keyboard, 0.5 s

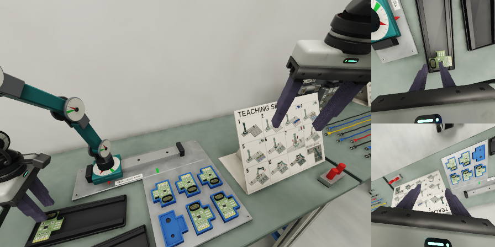R 251 197 301, 3 98 20, -99 0 15, 78. L -414 470 251, 0 100 0, 25 0 -97, 36. Base. Head -15 34. Camera 527, 0 55 83, 100 0 0

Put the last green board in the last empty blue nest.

L> f7
